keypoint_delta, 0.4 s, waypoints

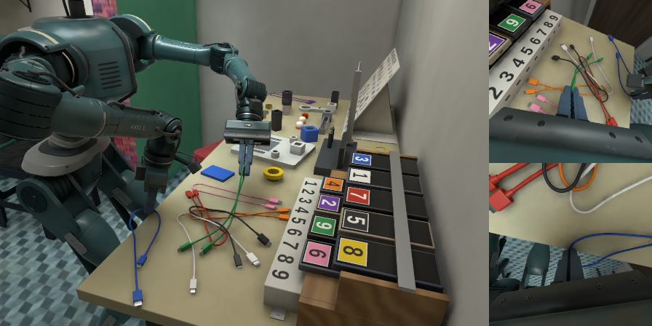R -224 483 722, -25 96 -6, 23 0 -97, 3. L 3 398 756, -8 71 -70, -99 0 12, 3. Base. Camera 503, 0 45 89, 100 -1 0

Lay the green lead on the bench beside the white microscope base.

R531498521501500496499500505 L500500500505500500496500501
